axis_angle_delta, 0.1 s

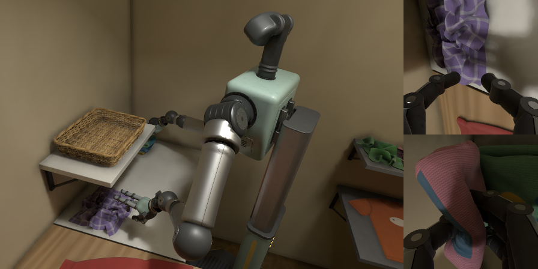R 747 -164 928, 76 15 -64, -61 -19 -77, 4, tips 0 -11 144, 23 4 145, 0 11 148, -23 3 145. L 374 327 897, 70 9 -71, -70 -8 -71, 24, tips 0 22 145, 23 -99 132, 0 -20 146, -23 -102 129. Base. Camera -191 911 1833, 38 -76 -53, -85 -52 13

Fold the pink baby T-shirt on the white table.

right position: -0.1 0.0 -0.1; rotation: 0.64 0.12 0.75 0.3; gripper: 0.0; thumb: 0.0 1.4 -0.6; index: 0.0 -0.4 -0.1; middle: 0.0 -1.2 -0.4; ring: 0.0 -0.3 -0.2
left position: 0.0 0.0 0.0; rotation: 0.78 -0.13 -0.61 0.2; gripper: 2.4; thumb: 0.0 0.0 0.0; index: 0.0 -0.4 -0.4; middle: 0.0 0.0 0.0; ring: 0.0 0.0 0.0
